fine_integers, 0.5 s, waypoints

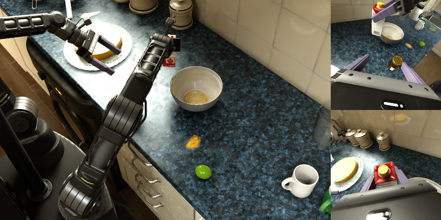R 662 95 220, 55 52 -66, 69 -72 0, 54. L 462 192 188, 48 -58 -66, -73 -68 6, 110. Camera -67 -825 1281, 37 50 -78, 76 -64 -5
66161,9547,22007,-24210,-9690,-11032,5405,46207,19179,18832,23540,-9925,10307,11000

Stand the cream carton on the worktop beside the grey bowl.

67281,12046,11837,-23681,-10334,-10907,4354,46209,19165,18846,23531,-9936,10317,11000
